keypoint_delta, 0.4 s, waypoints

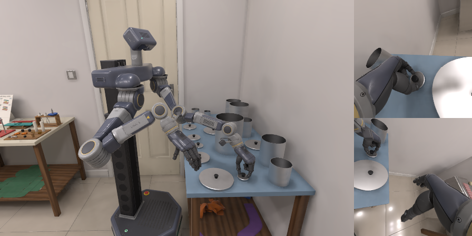R 28 434 687, 0 100 0, 84 0 -55, 96, tips 15 -12 123, 21 106 124, 4 106 125, -13 107 122, -28 104 102. L 324 589 807, -3 100 -3, -68 0 73, 16, tips 15 -25 125, 15 -69 126, 7 -44 74, -10 -40 66, -21 -39 59. Base. Camera 1378, -1 33 94, 100 3 0

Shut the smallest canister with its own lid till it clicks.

R500500500 L506502505503499480481499504t501486496i501514496m500500498r500500498l500500498 B500500500
